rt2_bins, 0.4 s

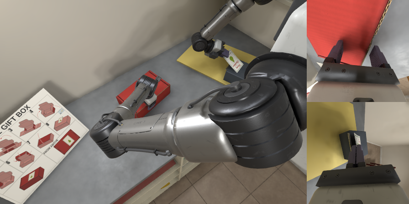R 397 -330 149, -59 -64 -50, -56 -12 82, 0. L 499 149 78, 25 2 -97, -97 -7 -25, 73. Base. Camera 20 410 880, 46 -30 -83, -64 -76 -8

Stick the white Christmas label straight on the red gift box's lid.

0 148 131 155 128 128 128 255 128 128 128 128 128 128 58 128 128 128
